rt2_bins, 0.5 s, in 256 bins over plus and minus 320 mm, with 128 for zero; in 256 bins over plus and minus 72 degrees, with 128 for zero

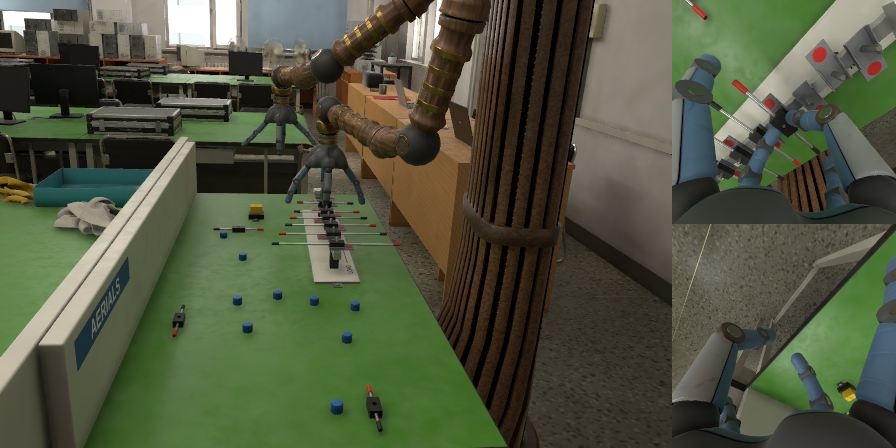R 604 -723 163, 0 0 -100, 0 100 0, 38, tips 0 -29 179, 145 0 157, 0 29 179, -145 0 159. L 402 -211 112, 1 0 -100, 13 -99 0, 15, tips 0 17 177, 116 0 177, 1 -18 177, -116 0 176. Base. Camera 339 1572 624, 1 -95 -31, -100 -3 4

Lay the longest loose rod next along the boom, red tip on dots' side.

0 128 128 129 128 128 128 206 128 128 128 128 128 128 128 128 128 128 128 128 128 128 126 128 128 128 225 128 134 131 128 128 128 128 120 132 128 128 128 128 128 128
